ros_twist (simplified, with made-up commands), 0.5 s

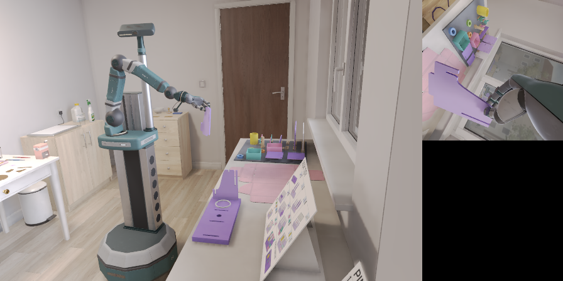R 38 605 384, 52 75 -41, -82 58 3, 0, tips 15 38 124, 21 52 125, 4 53 125. Base. Camera 1569 1171 669, -91 -32 -28, -32 95 -5

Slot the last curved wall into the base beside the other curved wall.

twist: {linear: {x: 0.000, y: 0.000, z: 0.000}, angular: {x: 0.00, y: 0.00, z: 0.00}}
gripper: {position: 0.000}
thumb: {thumb_x: 0.000, thumb_y: 0.000, thumb_z: 0.000}
index: {index_x: 0.001, index_y: 0.002, index_z: 0.001}
middle: {middle_x: 0.001, middle_y: -0.003, middle_z: -0.002}
cmd_vel: {linear: {x: 0.081, y: 0.002}, angular: {z: 0.083}}
